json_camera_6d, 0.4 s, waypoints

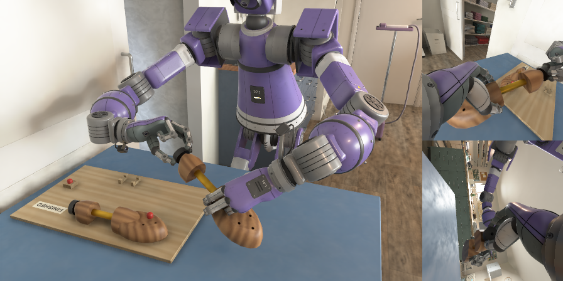R -76 31 817, 63 64 -45, 76 -64 16, 32, tips 16 23 124, 23 70 125, 6 70 125, -10 43 56. L 24 126 737, -41 40 82, 80 -28 53, 55, tips 14 -11 124, 23 -80 125, 5 -82 126, -10 -43 55. Base. Camera 559, -1 -91 -41
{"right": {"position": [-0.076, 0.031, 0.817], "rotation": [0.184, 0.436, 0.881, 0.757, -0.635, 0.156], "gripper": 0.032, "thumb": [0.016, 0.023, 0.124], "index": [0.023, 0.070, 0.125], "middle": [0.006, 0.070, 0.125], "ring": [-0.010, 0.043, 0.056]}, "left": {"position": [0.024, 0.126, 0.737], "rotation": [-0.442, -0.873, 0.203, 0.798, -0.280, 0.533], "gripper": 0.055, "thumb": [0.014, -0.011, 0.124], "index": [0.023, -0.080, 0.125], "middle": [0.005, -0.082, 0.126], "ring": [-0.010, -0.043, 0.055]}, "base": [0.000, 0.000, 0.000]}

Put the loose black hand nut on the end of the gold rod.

{"right": {"position": [-0.074, 0.031, 0.818], "rotation": [0.688, -0.170, 0.706, 0.371, -0.753, -0.544], "gripper": 0.017, "thumb": [0.018, 0.041, 0.120], "index": [0.022, 0.060, 0.123], "middle": [0.006, 0.061, 0.122], "ring": [-0.010, 0.043, 0.056]}, "left": {"position": [0.024, 0.125, 0.737], "rotation": [-0.439, -0.875, 0.203, 0.800, -0.278, 0.532], "gripper": 0.041, "thumb": [0.021, -0.067, 0.102], "index": [0.020, -0.048, 0.117], "middle": [0.006, -0.054, 0.117], "ring": [-0.010, -0.043, 0.055]}, "base": [0.000, 0.000, 0.000]}
